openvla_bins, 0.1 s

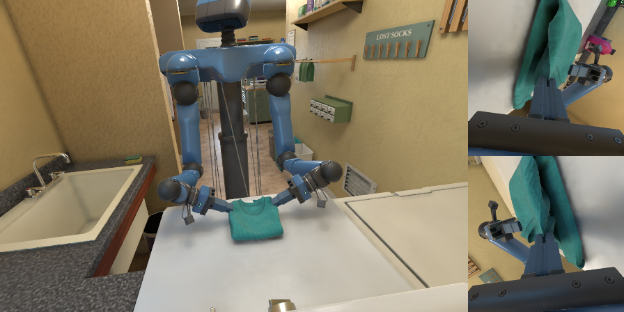R -17 187 778, 91 34 24, -41 76 51, 3. L 151 169 787, -85 52 13, -49 -66 -56, 2. Base. Camera 1478, -7 -91 -40

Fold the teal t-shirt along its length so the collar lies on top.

128 128 129 128 128 128 4 127 128 129 128 128 128 1 128 128 128
